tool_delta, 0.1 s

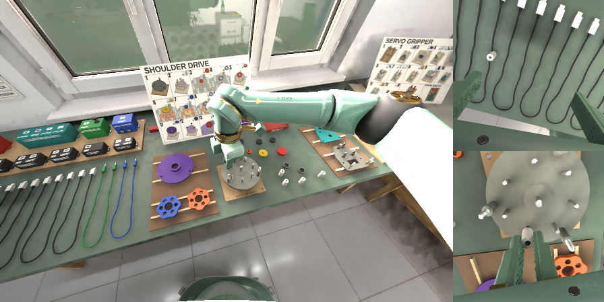R 5 400 277, 0 100 0, 34 0 -94, 14. L -680 337 143, 0 100 0, 94 0 35, 110. Base. Head 0 51. Camera 495, 0 78 63, 100 0 0

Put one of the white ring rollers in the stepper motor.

R500500511500500500497 L500500500 B500500500
